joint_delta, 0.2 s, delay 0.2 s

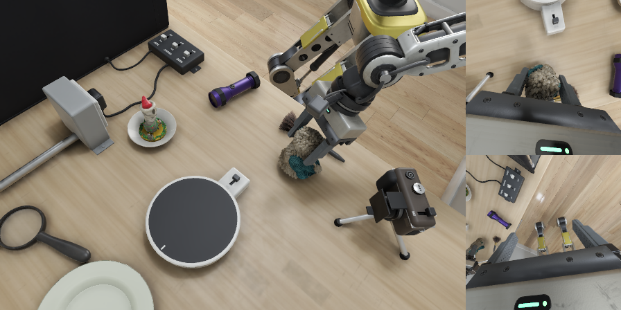R joints 121 8 -96 75 -60 96 -113, 431 13 346, 0 0 -100, 0 -100 0, 110. L joints 51 118 -79 123 80 -43 31, 277 511 102, 32 11 -94, 31 -95 0, 58. Torso joints 346. Camera 474 828 604, -10 -51 -86, -100 6 8

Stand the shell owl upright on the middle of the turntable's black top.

R500500500499500500500500 L511469639420611367420490
